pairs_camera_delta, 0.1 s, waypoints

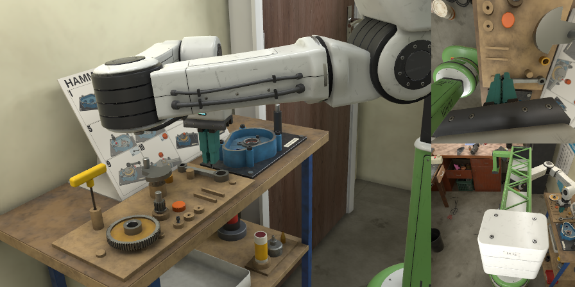R -10 28 1055, 7 92 38, -92 -9 38, 7. Base. Camera 1376, -7 -92 -38

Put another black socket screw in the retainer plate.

position x=+26 y=-34 z=+63 rotation rx=+0.4 ry=+0.4 rz=+0.3 grip=-7 | base forward=+0 left=+0 turn_left=+0.0
